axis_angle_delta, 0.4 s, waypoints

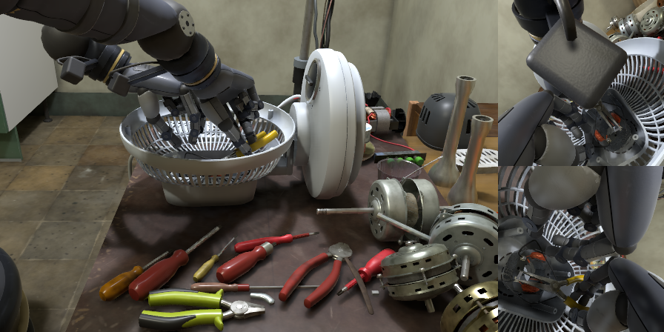R 682 26 91, 50 -19 -84, 17 98 -12, 6, tips 15 36 124, 23 56 126, 7 57 125, -10 43 56, -22 42 51. L 584 62 88, 31 3 -95, -95 -6 -31, 12, tips 15 -34 125, 24 -60 125, 7 -60 125, -10 -40 66, -21 -40 59. Camera 666 -646 396, 3 89 -45, 100 -2 2

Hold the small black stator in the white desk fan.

right position: 0.2 -0.3 -0.3; rotation: -0.43 0.78 -0.45 1.9; gripper: 0.0; thumb: 0.3 1.9 -0.7; index: -0.1 -1.1 -0.5; middle: -0.1 -0.9 -0.4; ring: 0.0 -0.1 0.0; little: 0.1 0.0 0.0
left position: 0.0 0.0 0.0; gripper: 1.1; thumb: 0.0 0.0 0.0; index: 0.0 -0.1 0.0; ring: 0.0 0.0 0.0; little: 0.0 0.0 0.0
